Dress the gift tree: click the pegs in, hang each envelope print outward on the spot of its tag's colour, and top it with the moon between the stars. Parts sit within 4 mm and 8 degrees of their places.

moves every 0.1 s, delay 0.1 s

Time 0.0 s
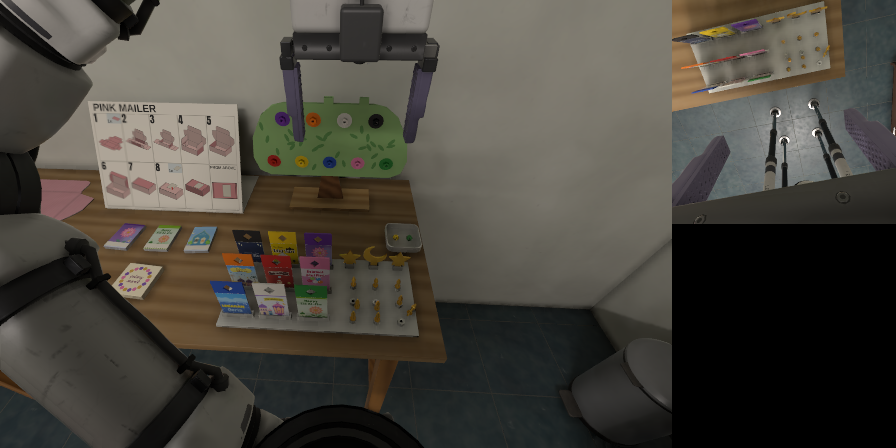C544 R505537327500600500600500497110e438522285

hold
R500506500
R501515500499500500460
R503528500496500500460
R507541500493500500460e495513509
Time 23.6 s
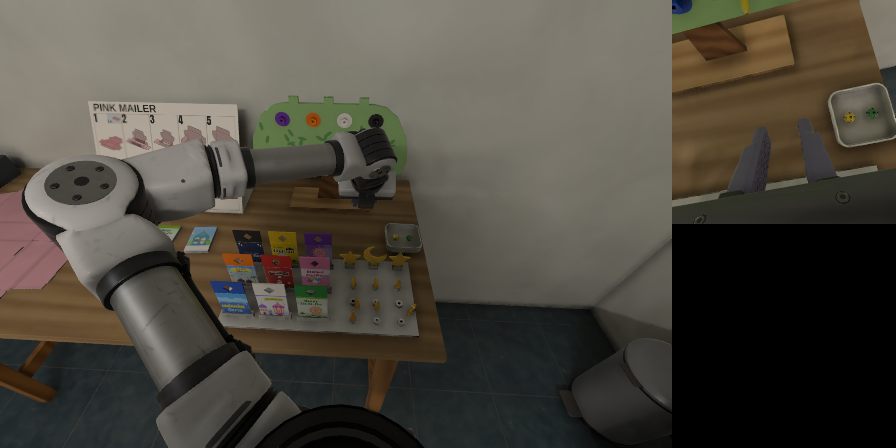C544 R517610384502588547600500495028e439547308

R504504461478501501500
R505504461478500501500
R505504462478500501500
R504504462477500501500
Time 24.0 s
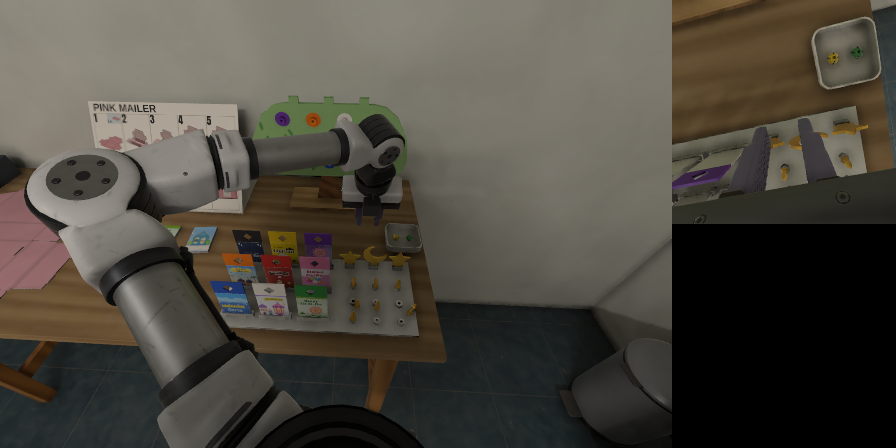C544 R518612369501598520600500494028e440546309

R504505462477500501500
R504507462478500502500
R504507462478501502500
R504508463478501501500
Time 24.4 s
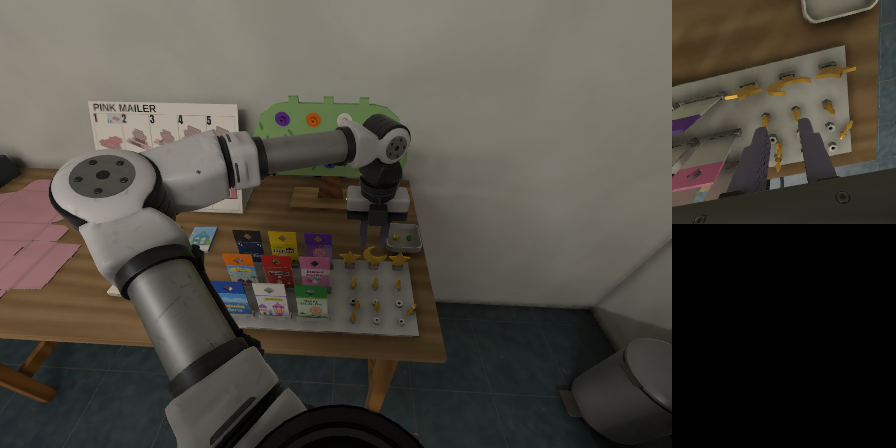C544 R519614353499600491600500494028e443548312

R504510463478500501500
R504514464479500501500
R504517466480500501500
R503520476487500501500
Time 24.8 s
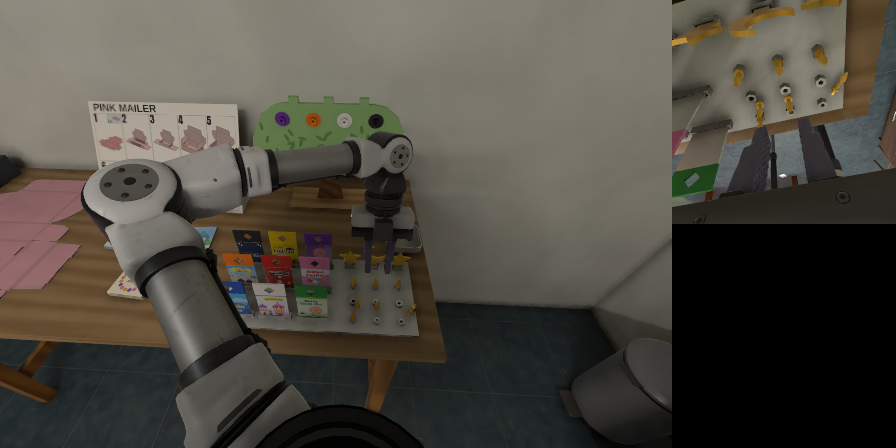C544 R521618339498592462600500494028e444554316

R501520486493500500500
R501514494
hold
hold
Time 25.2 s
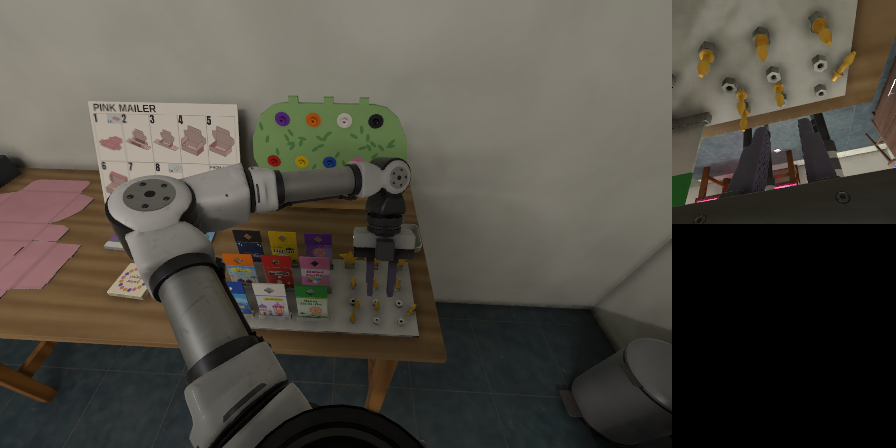C544 R522625332497587450600500494028e445560318

hold
R500508500500500501500
R500516500
R500522500
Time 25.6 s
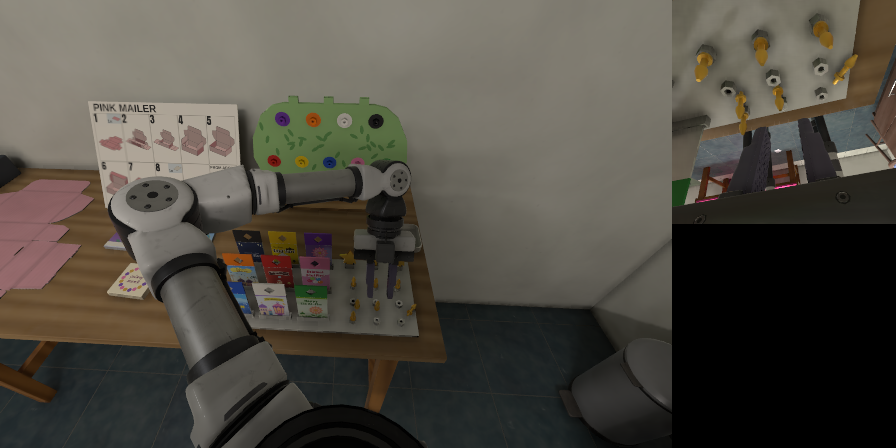C544 R522627332497587450600500494028e445560318

R500521500
R500519500
R500516500
R500510500
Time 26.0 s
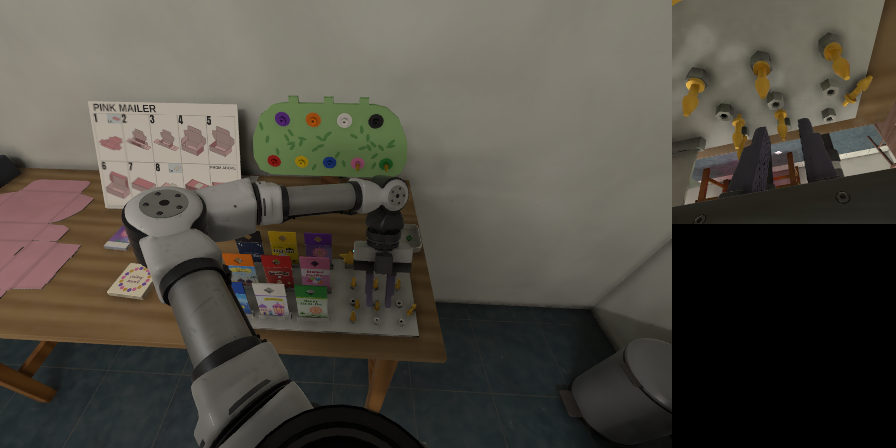C544 R522635332496587450600500494028e445565319

hold
hold
R500500500500500500472
hold
hold
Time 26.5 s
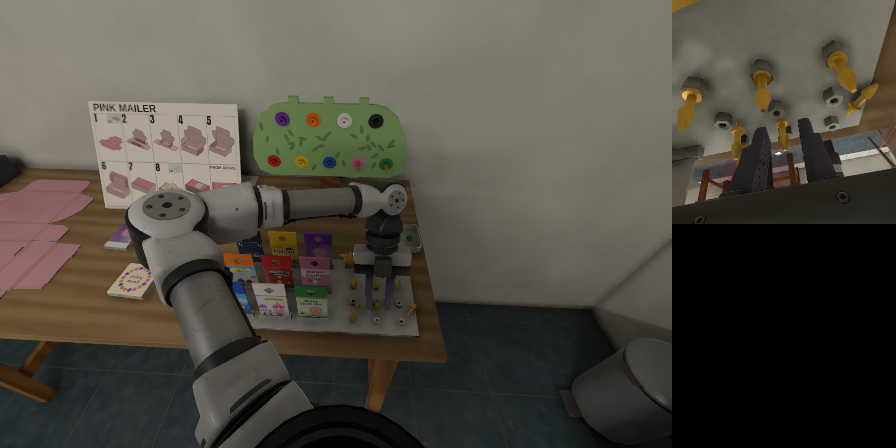C544 R522637332496587450600501494028e445566319

hold
hold
hold
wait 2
R500490500
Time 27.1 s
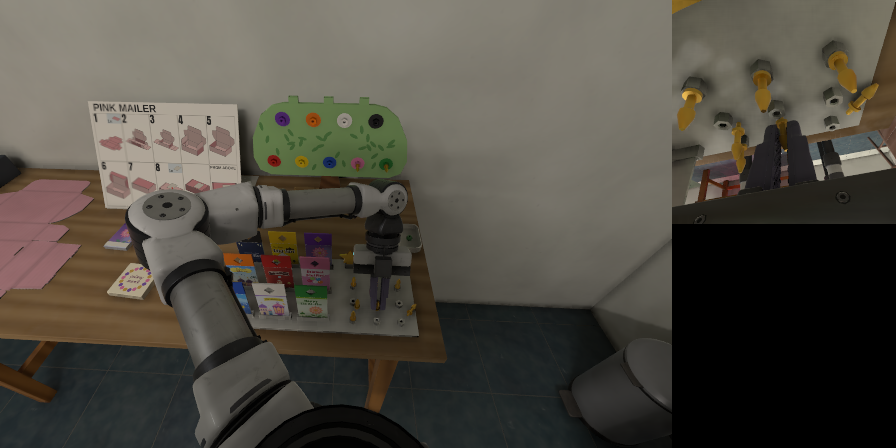C544 R522637332496587450600501494008e445566319

R499481502501500500500
R495471511506500500500e496478493
R492468521512500499500e494472489
R489469529517500499500
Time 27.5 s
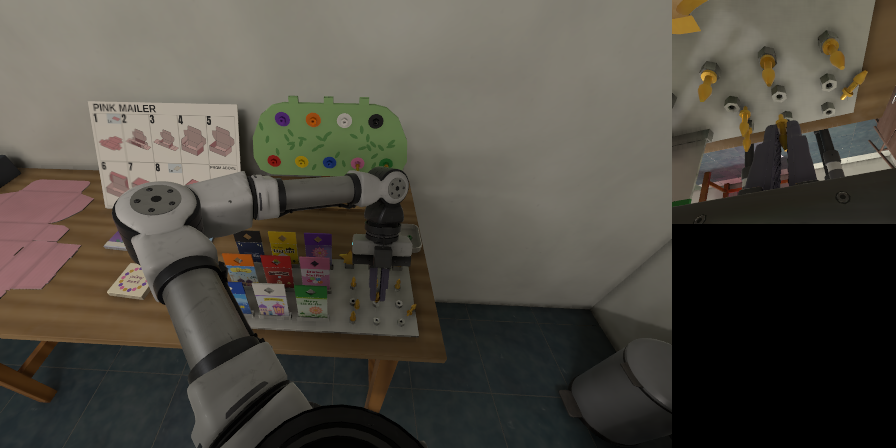C544 R521629334497589455600501494008e445562318

R488474532519500499500
R487478534521500499500
R487480535521500499500
R486482535521500499500
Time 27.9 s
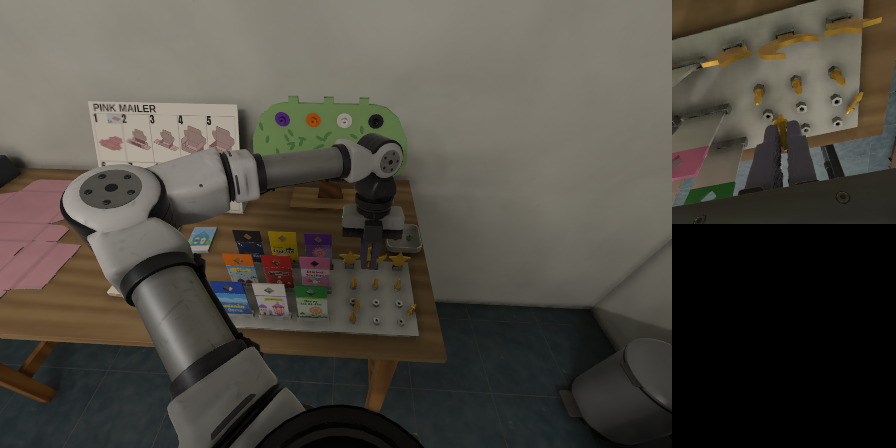C544 R516618347498598480600501494008e441552312

R487483536521500499500
R487484537522500498500
R486485538522500498500
R486486538522500499500
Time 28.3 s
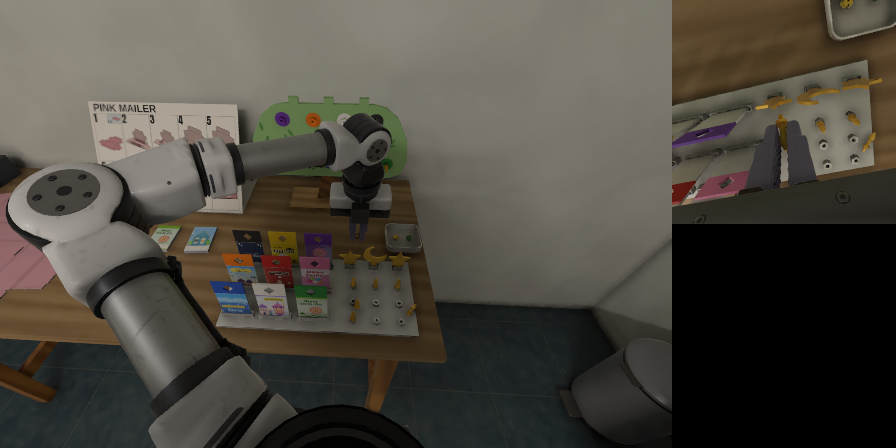C544 R511612362500600509600500494008e437548306

R486487538521500499500
R487488538521500499500
R487489539522500499500
R487491539522500499500
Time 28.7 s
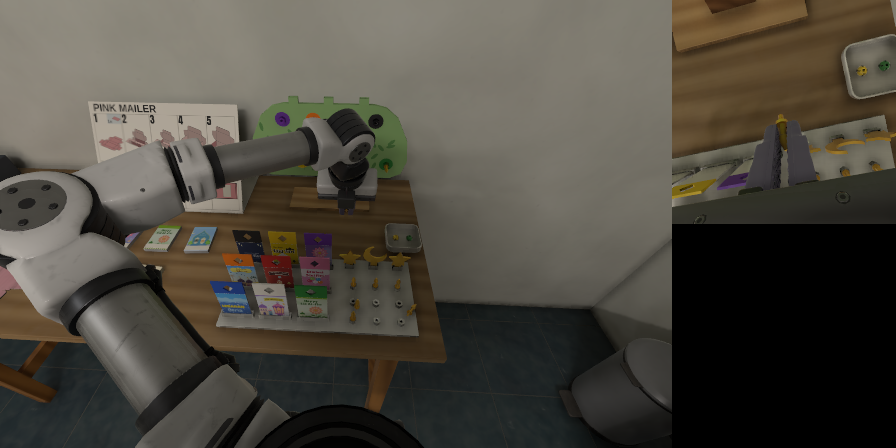C544 R505607377502593537600501494008e433547301

R487492540522500498500
R486494540521499498500
R487496540521499499500
R488499541522500499500
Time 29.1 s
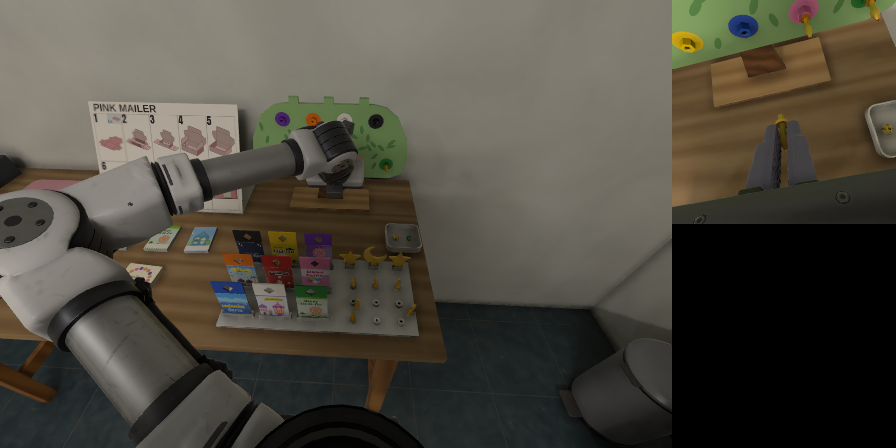C544 R500603393503578562600500494008e429550298

R488502541522500499500
R489508542521500498500
R491513540519500498500
R495516533513500499500
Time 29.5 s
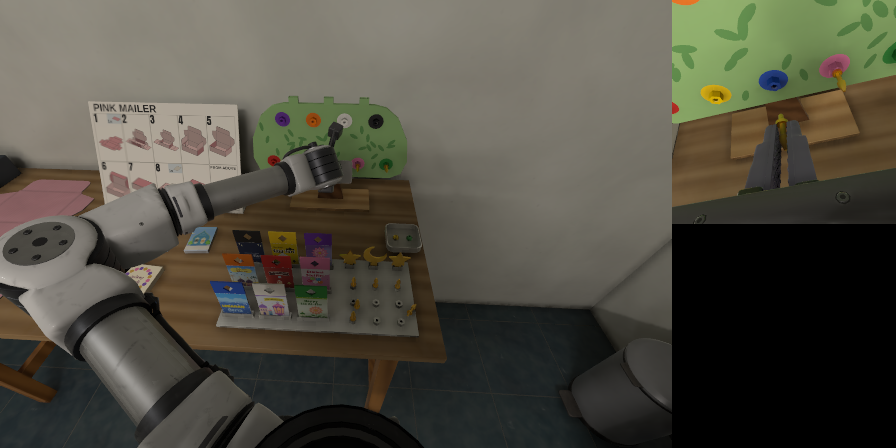C544 R496605409505557582600500494008e427560299

R498514523507499500500
R501509512
hold
R500500501
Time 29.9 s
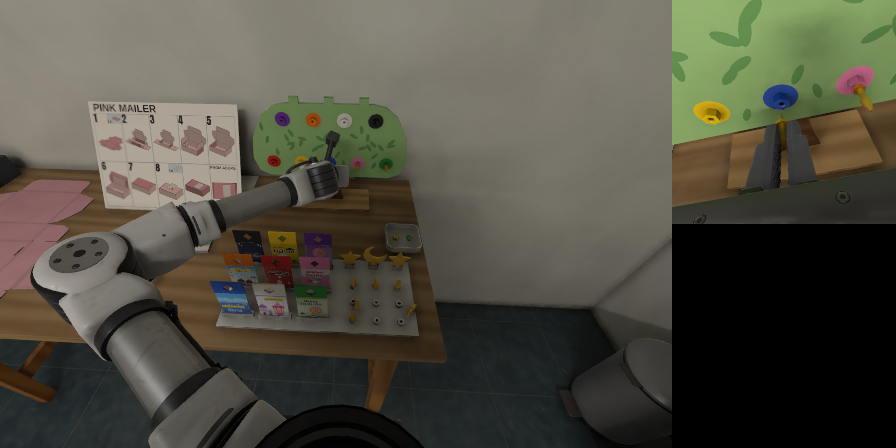C544 R495609417505550587600500494008e428570303

hold
hold
R501501501500501500500
R501500503499502500500
R501500505499503499500
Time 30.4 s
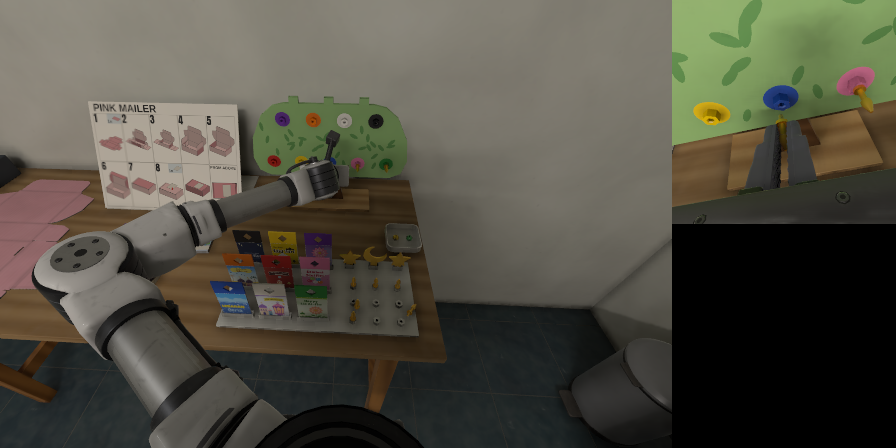C544 R495609418505550587600500494008e429570303

R501499506
R501501506
R501501507
R500501506
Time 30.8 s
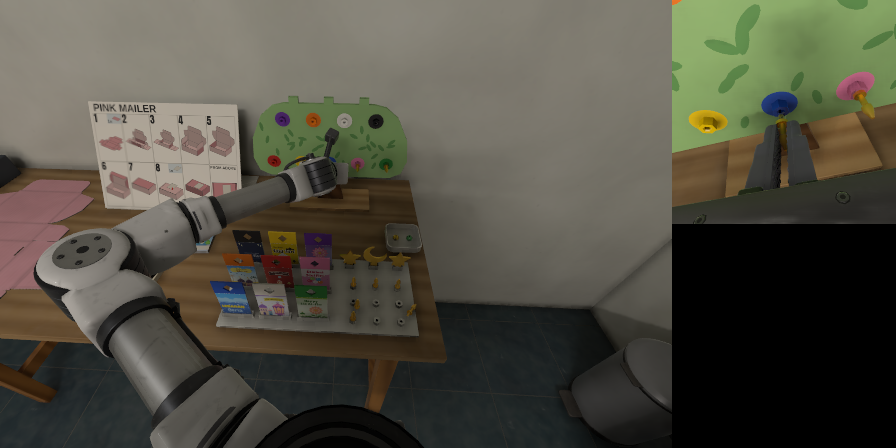C544 R496609420508550586600500491008e429569304

R500500506
R500500507
R500500508
R500500508
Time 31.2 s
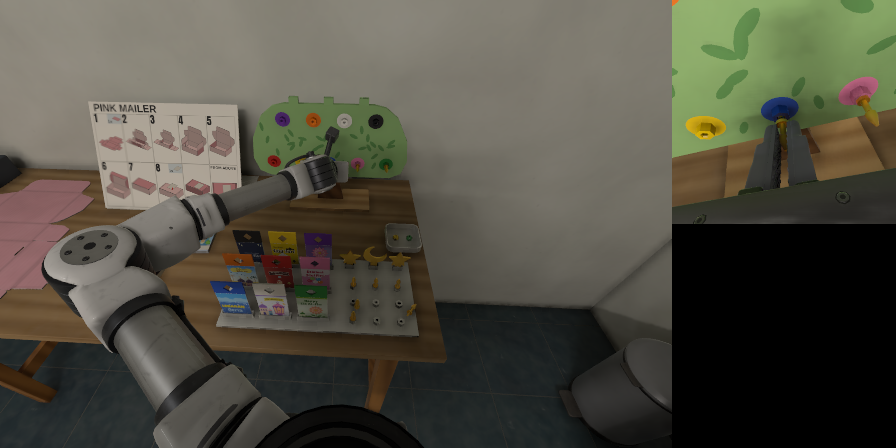C544 R496609422508551586600499491008e430569305

R500500507
hold
hold
R500500501
R499500499
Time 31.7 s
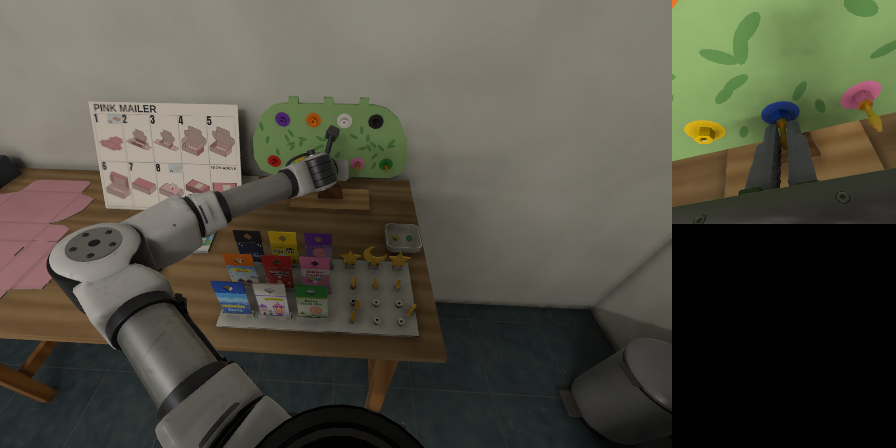C544 R496609423508551586600499491008e431569306

hold
hold
R500500499
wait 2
R500500499500500500520
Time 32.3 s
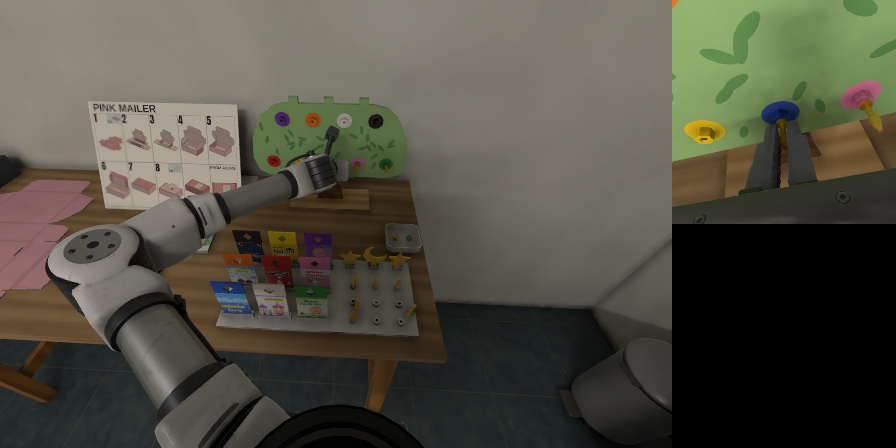C544 R496609423508550586600500491008e431569305

hold
hold
hold
hold
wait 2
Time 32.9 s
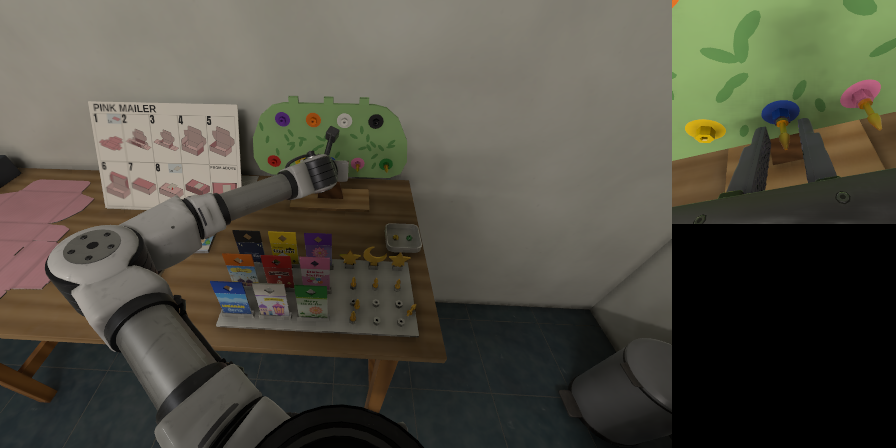C544 R496609423508550586600500491028e430569305

hold
R499500492
R499500482499500501500
R502500472496501502500
R506500467493502503500
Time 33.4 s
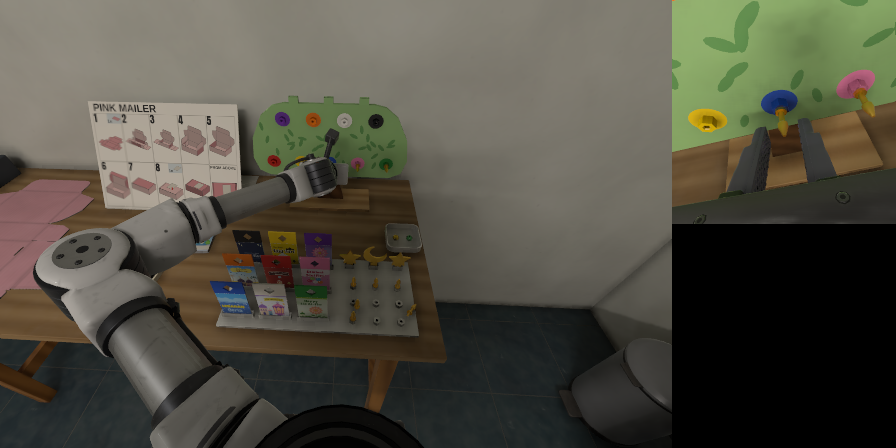C544 R496609418507551586600500491028e429569303

R510500465488503504500
R512501467484504505500
R515501469481505506500
R516502469480506507500e512468503
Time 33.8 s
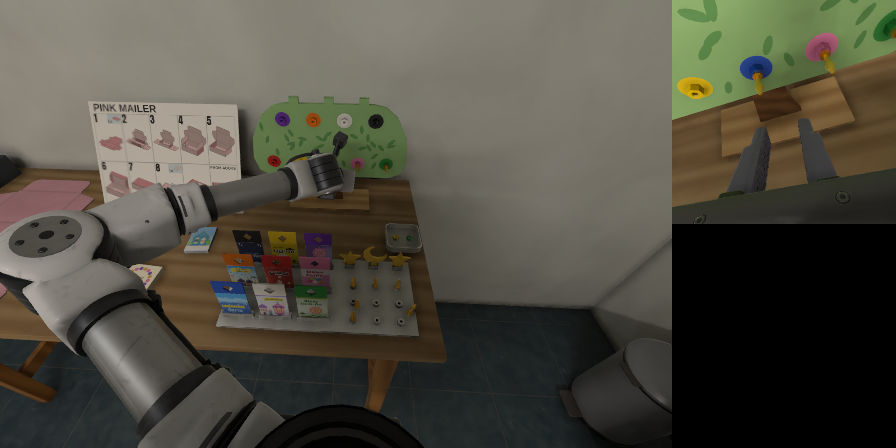C544 R499610405507565575599504487028e428558300

R516501469480506507500e514475506
R516502469480505506500e513483508
R518502470481505506500e511496512
R518503470481505506500e512502515
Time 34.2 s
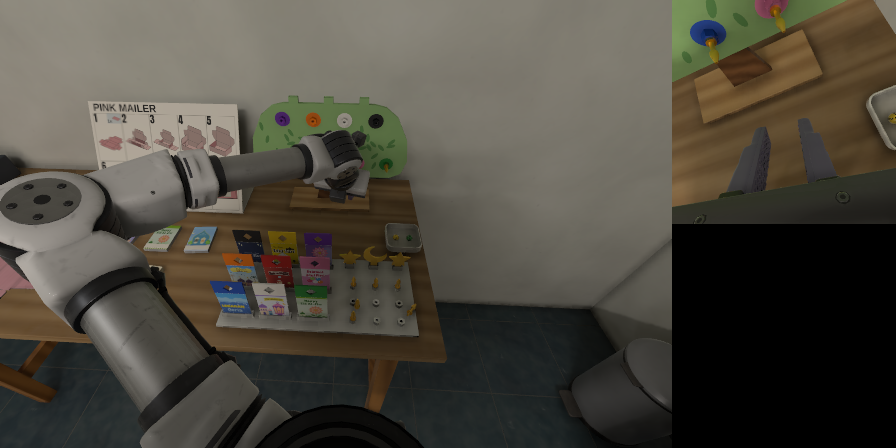C544 R505610392505583555597508478028e433548302

R518503470480505507500e515500517
R517503471480505507500
R518503471481505507500
R518504471481505506500
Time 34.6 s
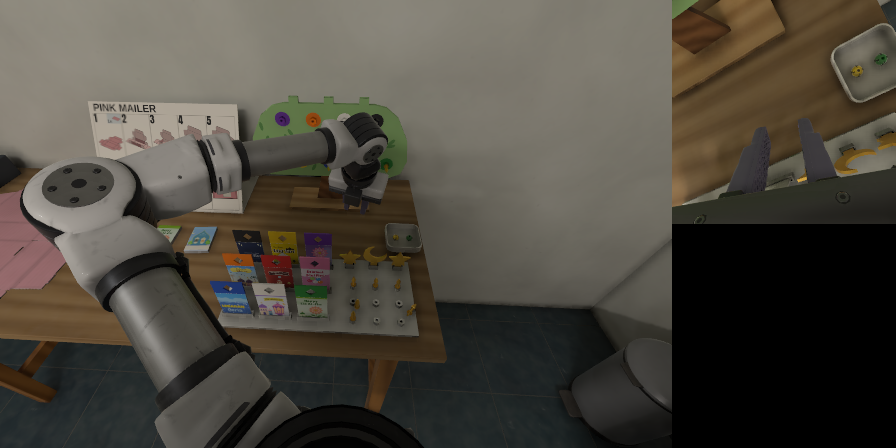C544 R512611380500595531594510469028e438547308

R518504471481505506500
R518505471481505506500e524493517
R518505471481505507500e527492517
R518505471481505507500e527497518
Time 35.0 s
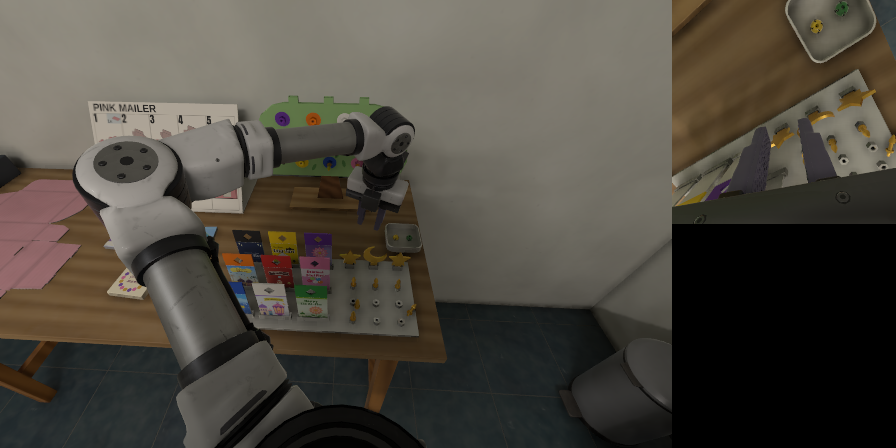C544 R519613369493600507591509460028e447545314

R518506471481505506500
R518508472481505506500
R518509472481505507500
R519510473481505507500
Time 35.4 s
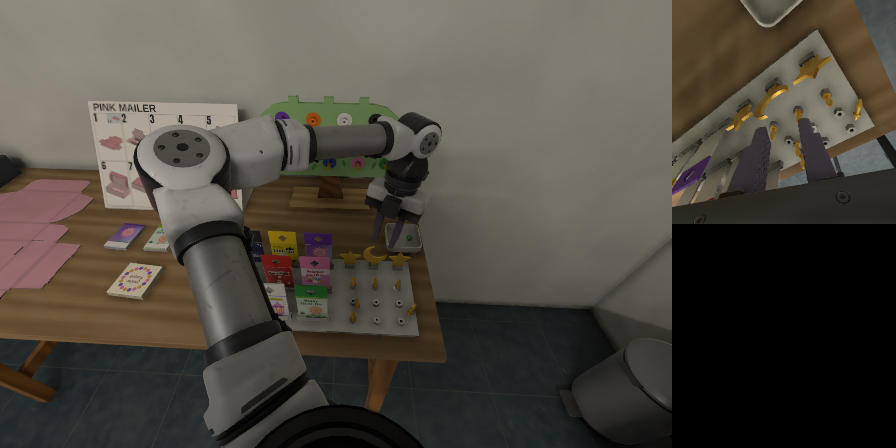C544 R527615357483597482587506452028e457546322

R518513473481505506500
R516516475483505505500
R512519482489503504500
R507519490494501502500
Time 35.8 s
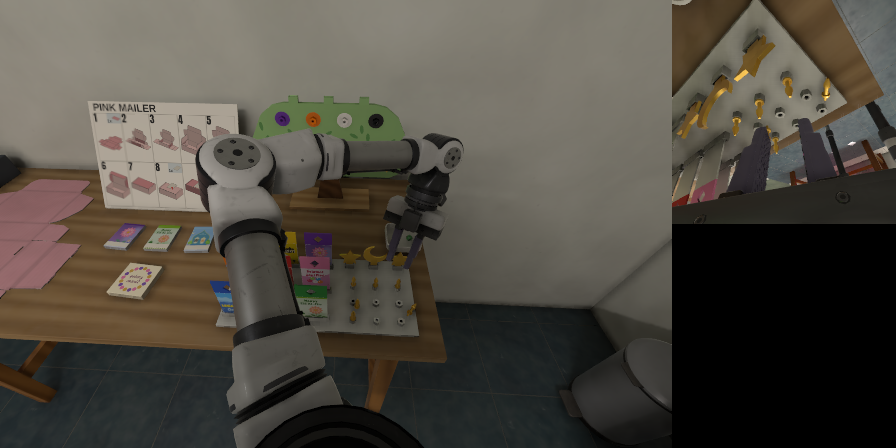C544 R533621347474588461583500445028e468552329

R502513496
R501506499
hold
R500500500
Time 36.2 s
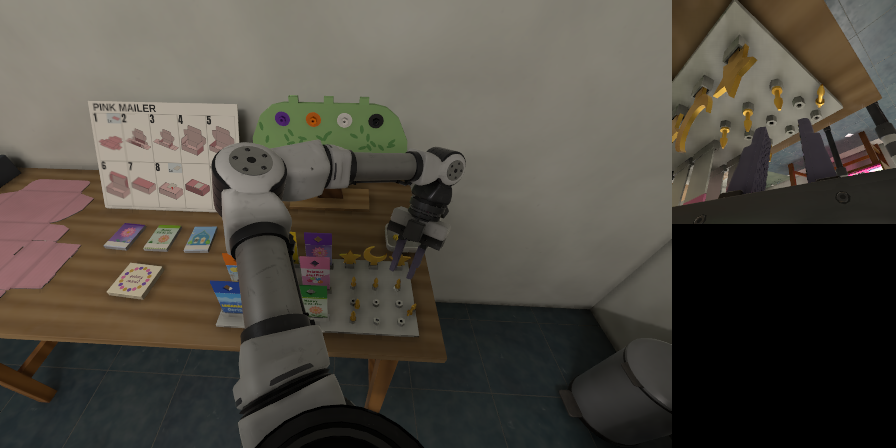C544 R535625345473586458583499445028e471556331

hold
R499504500
R500511500501501500500
R500518500
R500520500e504506503
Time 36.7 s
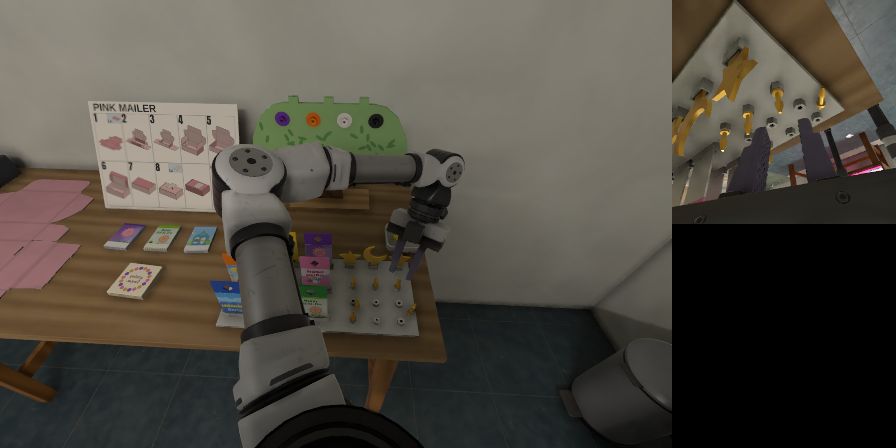C544 R534627345473587458583500445028e470557331

R499519500500500501500e502506502
R500517500
R500512500
R500506500
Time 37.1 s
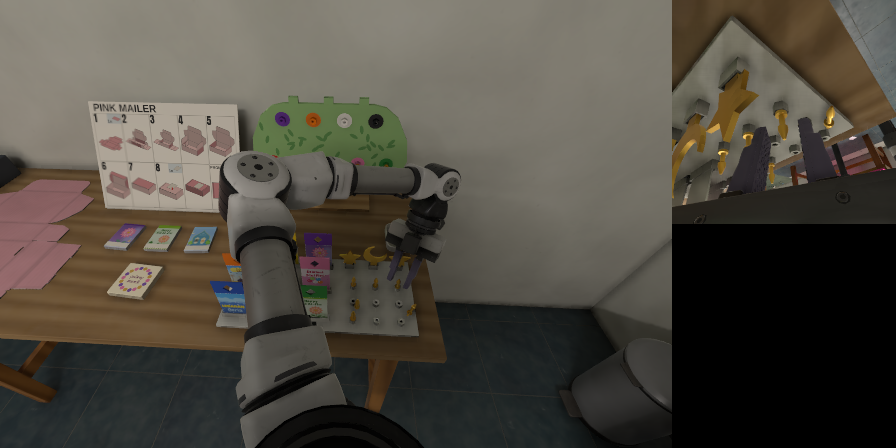C544 R534635345472587459583501444028e471560332

hold
hold
R500500500500500500472
hold
hold
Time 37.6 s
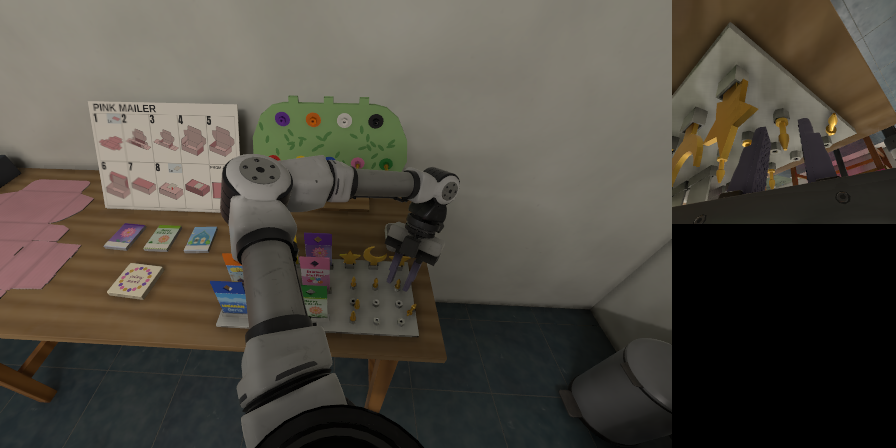C544 R534636345472587459583501444028e472561333

hold
hold
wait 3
R500491500
R500481501501500499500
